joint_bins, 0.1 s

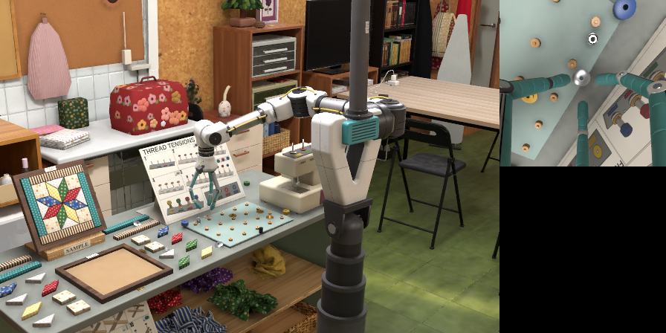R joints 92 2 -107 77 93 -73 67, 608 115 817, 0 0 -100, 99 13 0, 39, tips 0 -26 199, 22 13 199, -22 13 199. Torso joints 337. Base. Camera -1203 1354 1717, 74 -59 -32, -62 -78 1

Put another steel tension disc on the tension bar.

127 128 127 128 127 129 128 56 128 128 128 128 128 128 128 128 128 128 128 128 128
